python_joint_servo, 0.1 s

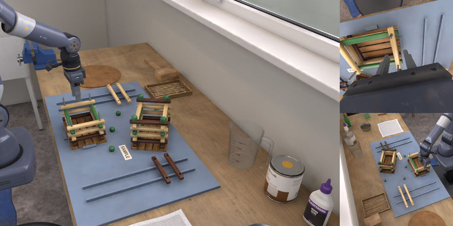R joints -24 15 106 0 58 18, 378 142 140, 1 1 -100, -12 99 1, 40. Torso joints 531. Base. Camera 237 -1071 794, 36 77 -53, 91 -41 2
arm.servo_j([-0.426, 0.266, 1.852, 0.000, 1.006, 0.310])
arm.gripper.move(0.040)
torso.move(0.531)
base.move(0.000, 0.000, 0.000)

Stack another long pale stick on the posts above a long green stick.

arm.servo_j([-0.442, 0.272, 1.758, -0.006, 1.100, 0.172])
